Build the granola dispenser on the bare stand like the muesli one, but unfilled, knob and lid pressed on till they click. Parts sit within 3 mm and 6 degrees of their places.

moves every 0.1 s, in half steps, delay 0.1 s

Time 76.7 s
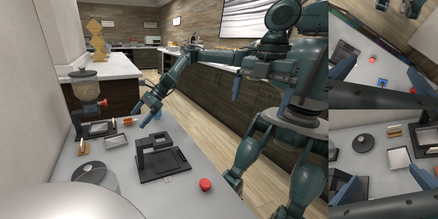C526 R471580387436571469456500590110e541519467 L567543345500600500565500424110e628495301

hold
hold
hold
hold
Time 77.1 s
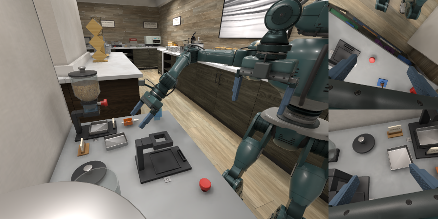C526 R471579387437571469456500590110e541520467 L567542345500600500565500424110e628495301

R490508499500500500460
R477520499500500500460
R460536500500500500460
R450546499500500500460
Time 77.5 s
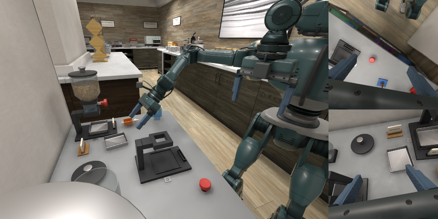C526 R466584387437571469456500590086e539521464 L567542345500600500565500424110e628495301

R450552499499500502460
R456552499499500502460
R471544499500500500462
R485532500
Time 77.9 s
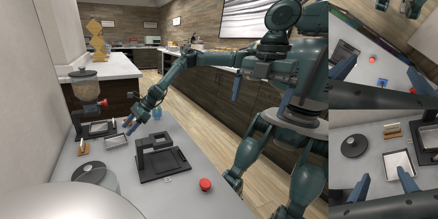C526 R457595386436571469456500590050e536525455 L567542345500600500565500424110e628495301

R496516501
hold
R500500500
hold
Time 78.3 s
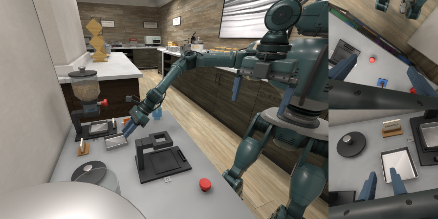C526 R456597386436571469456500590030e536526454 L567542345500600500565500424110e628495301

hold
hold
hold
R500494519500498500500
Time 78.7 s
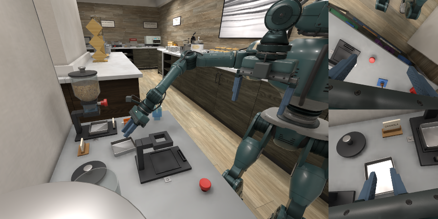C526 R456597386436571469456500590030e536526454 L567542345500600500565500424110e628495301

R502492539500496500500e510486533
R502498545500496500500
R503506537500496500500
R501506523
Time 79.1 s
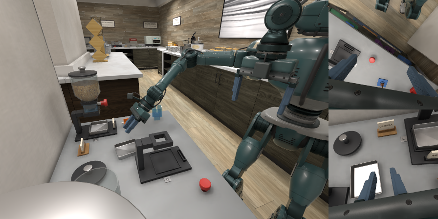C526 R457596394437571467454500589030e538524461 L567542345500600500565500424110e628494301

hold
hold
hold
R515502486
R526506473
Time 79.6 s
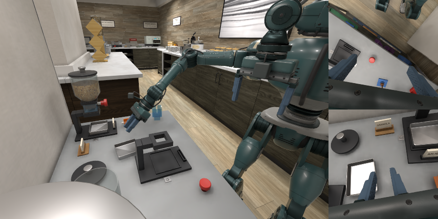C526 R457597395437571467454500589030e538524462 L567542345500600500565500424110e628494301

R520518471
R506530475
R491538482500502500500
R483538486
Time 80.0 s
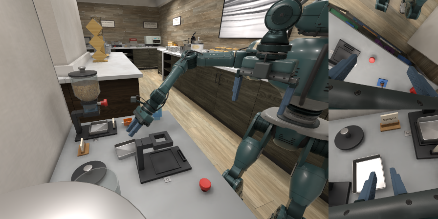C526 R460601389437571467454500589030e537527457 L567542345500600500565500424110e628494301

R482536490
R483530493
R490518497
hold
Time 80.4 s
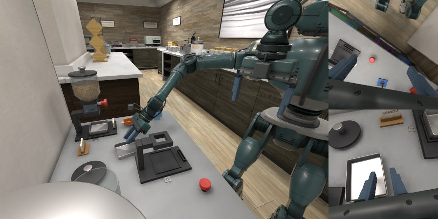C526 R456609387437571468454500589030e535531451 L567542345500600500565500424110e628494301

hold
hold
R498500499500500500470
hold
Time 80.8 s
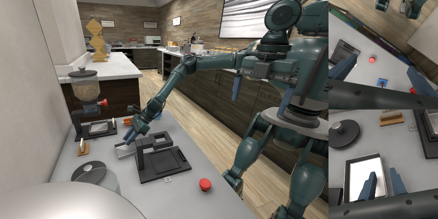C526 R456609387437571468454500589027e535531451 L567542345500600500565500424110e628494301

hold
hold
hold
hold
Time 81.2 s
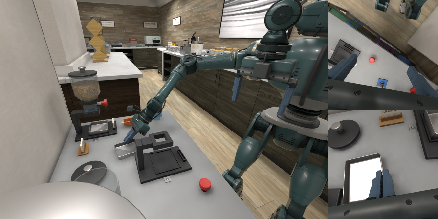C526 R456609387437571468454500589003e535531451 L567542345500600500565500424110e628494301

hold
hold
R502480501502498501500e499480504
R504462499502494501500e499470510
R515456500501480498500e507466530
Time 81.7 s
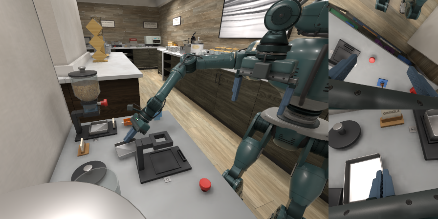C526 R457605387438571467452499588002e535528452 L567543345500600500565500424110e628495301

R528464503501466498500e509470538
R534470500498460499500
R535480495498460499500
R535486490500462500500e512516533 Le500498500
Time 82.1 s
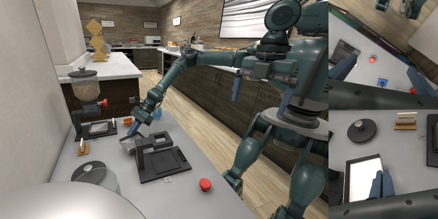C526 R463598387450571451430500571002e538522460 L567542345500600500565500424110e628495301

R535490488500460500500e513534531
R540494486500454500500e514540528
R545494479500446500500
R549498472500442500500
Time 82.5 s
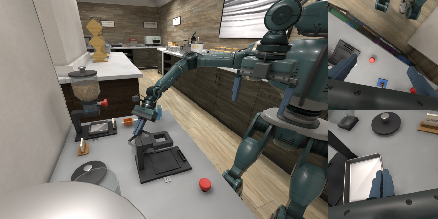C526 R472597384469572438410500544002e540530466 L567542345500600500565500424110e628495301

R548498467498440499500
R544502462498438499500
R538504453498436499500
R526506445500438500500
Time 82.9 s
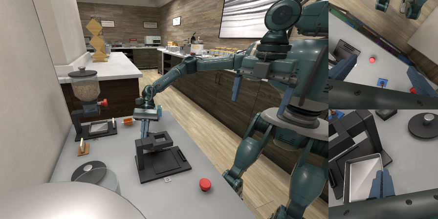C526 R482597375501571430400500499002e538536458 L567542345500600500565500424110e628495301

R513506439501442503500
R521506435499458502500
R533506437500480500500
R536504448
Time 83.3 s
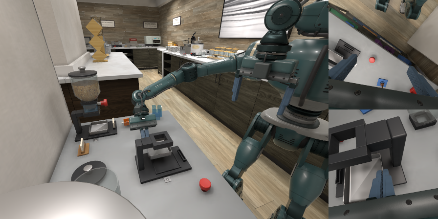C526 R487599362522571433405500469002e534540439 L567543345500600500565500424110e628495301

R529504461
R518502476
hold
hold
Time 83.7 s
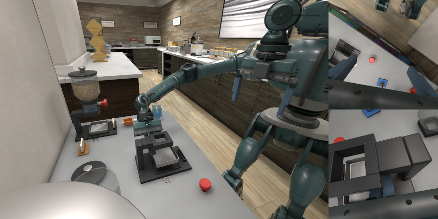C526 R491599356522571433405499469002e534540439 L567542345500600500565500424110e628495301

hold
hold
R500502500494500500500
R502504501489500503500
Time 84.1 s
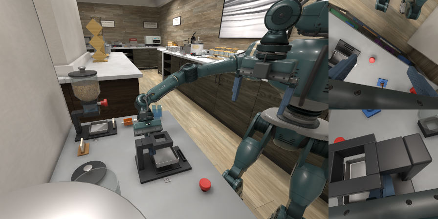C526 R491600356522570432405499469002e535540439 L567542345500600500565500424110e628495301

R502510501489500503500
R502512501491500501500
R500516500494500500500
R500516500
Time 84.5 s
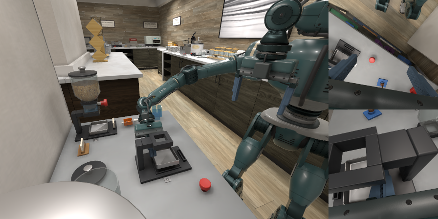C526 R491602356520566427405495469002e536543441 L567542345500600500565500424110e628495301

R502512501
R501504503
R502500507
R505502510503500499500
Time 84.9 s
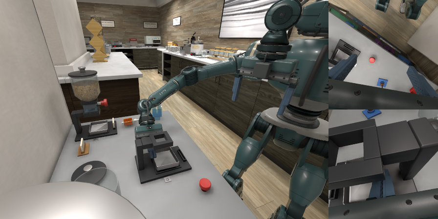C526 R491604357520566427405495469002e536544441 L567542345500600500565500424110e628495301

R504506506507500498500
R499508502509500497500
R500510500510498495500
R498508499509500497500
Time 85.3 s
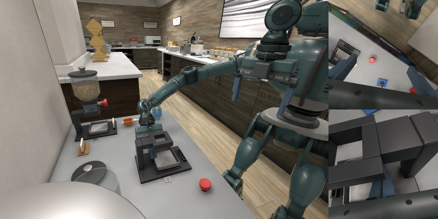C526 R492605357522569431405499469002e535544439 L567542345500600500565500424110e628495301

R498504499505500497500
R499502497
hold
hold
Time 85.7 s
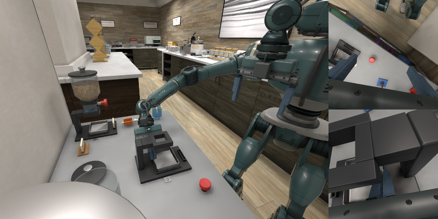C526 R492606357523570433405501469002e535544437 L567542345500600500565500424110e628495301

R501502498500500500519
hold
hold
hold
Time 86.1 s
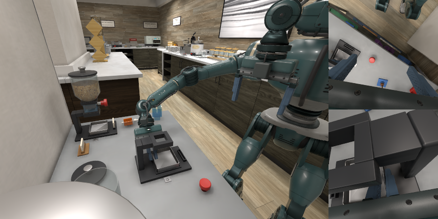C526 R492606356523571433405501469020e535544437 L567543345500600500565500424110e628495301

hold
hold
R499496502
R496484511
R493470523
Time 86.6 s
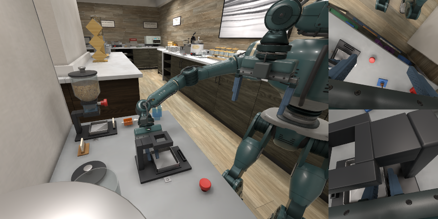C526 R491605357523571433405501469021e535543438 L567542345500600500565500424110e628495301

R490458539504500501500e497466535
R490454556508502502540
R491454579516506503540
R495458599524506504540
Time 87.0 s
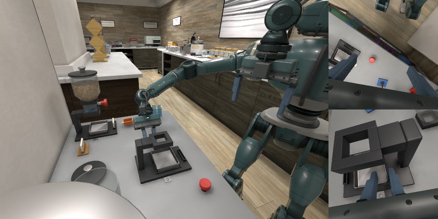C526 R489595370520575437404501471034e535535449 L567543345500600500565500424110e628495301

R499460609528508505540
R500466616532508506540
R504470619534508507537
R504474619534510507500
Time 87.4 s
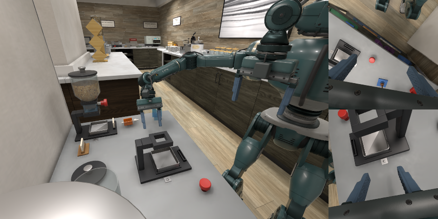C526 R489587395512588455403502478070e540526466 L567542345500600500565500424110e628495301

R504480619534510507500
R505482621534510505500
R504486623534510505500
R505494621534508507500
